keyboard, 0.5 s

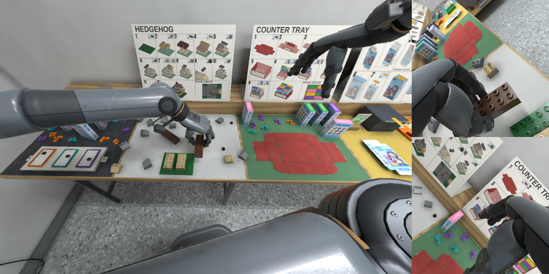R 281 192 355, 0 100 0, -25 0 97, 96, tips 17 -13 122, 29 106 123, 6 107 125, -18 107 121. L -22 422 318, 0 100 2, -100 0 4, 26, tips 17 -23 123, 25 -66 125, 6 -66 124, -13 -42 56. Head -14 51. Camera 498, 0 77 63, 100 0 0

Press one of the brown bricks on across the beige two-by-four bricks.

L> a48 f2 s31 e43 x14
